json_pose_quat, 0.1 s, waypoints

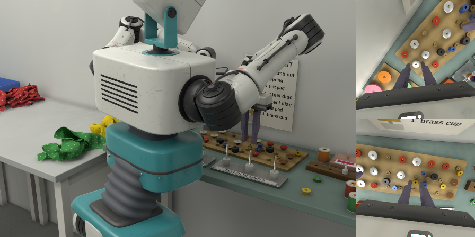R 441 -16 50, 0 0 -100, 19 -98 0, 26. L 423 190 51, 0 0 -100, -45 -89 0, 37. Base. Camera -616 -873 585, 62 72 -33, 76 -65 0
{"right": {"position": [0.441, -0.016, 0.050], "rotation": [0.001, -0.995, -0.096, 0.000], "gripper": 0.026}, "left": {"position": [0.423, 0.190, 0.051], "rotation": [0.000, 0.973, -0.232, 0.000], "gripper": 0.037}, "base": [0.000, 0.000, 0.000]}

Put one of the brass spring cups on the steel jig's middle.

{"right": {"position": [0.441, -0.016, 0.051], "rotation": [-0.001, -0.996, -0.089, -0.002]}, "left": {"position": [0.423, 0.190, 0.052], "rotation": [0.000, 0.973, -0.229, 0.000]}}
